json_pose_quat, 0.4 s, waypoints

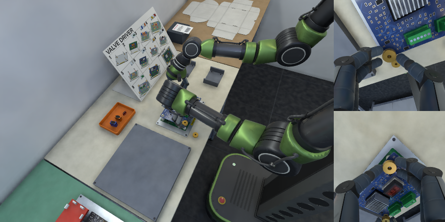R 565 -62 55, -1 -1 -100, -70 -72 1, 22, tips 0 -20 146, 12 18 147, -12 20 147. L 454 85 55, 1 1 -100, -50 -87 -2, 22, tips 0 21 146, 12 -19 146, -12 -19 146. Base. Camera 283 507 766, 30 -50 -81, -88 -46 -5
{"right": {"position": [0.565, -0.062, 0.055], "rotation": [0.005, 0.926, -0.377, -0.002], "gripper": 0.022, "thumb": [0.000, -0.020, 0.146], "index": [0.012, 0.018, 0.147], "middle": [-0.012, 0.020, 0.147]}, "left": {"position": [0.454, 0.085, 0.055], "rotation": [0.008, -0.966, 0.259, -0.002], "gripper": 0.022, "thumb": [0.000, 0.021, 0.146], "index": [0.012, -0.019, 0.146], "middle": [-0.012, -0.019, 0.146]}, "base": [0.000, 0.000, 0.000]}

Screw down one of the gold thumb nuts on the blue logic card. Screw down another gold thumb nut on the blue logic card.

{"right": {"position": [0.566, -0.061, 0.057], "rotation": [0.002, 0.995, 0.095, -0.002], "gripper": 0.026, "thumb": [0.000, -0.022, 0.146], "index": [0.012, 0.020, 0.147], "middle": [-0.012, 0.022, 0.147]}, "left": {"position": [0.455, 0.084, 0.056], "rotation": [0.005, -0.966, -0.260, 0.000], "gripper": 0.025, "thumb": [0.000, 0.020, 0.145], "index": [0.012, -0.021, 0.146], "middle": [-0.012, -0.021, 0.146]}}
